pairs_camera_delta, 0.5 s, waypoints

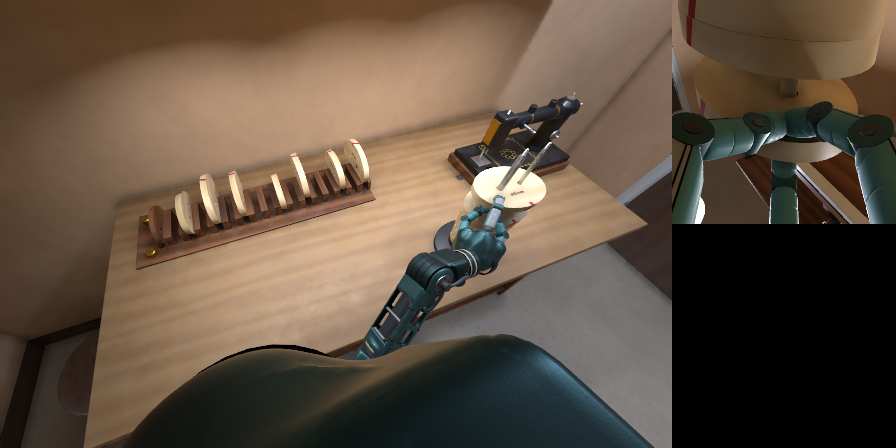R 348 -34 600, 53 -74 42, -77 -62 -12, 9, tips 0 -6 146, 6 4 148, -22 13 154. Base. Head -36 54. Camera 695, 0 -59 -81

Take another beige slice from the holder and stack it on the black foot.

position x=+0 y=+10 z=+10 rotation rx=-5.2 ry=-3.7 rz=+2.7 grip=+32 thumb thumb_x=+0 thumb_y=-22 thumb_z=+6 index index_x=+19 index_y=+11 index_z=+5 middle middle_x=-1 middle_y=+0 middle_z=-1 | base forward=+0 left=+0 turn_left=+0.0
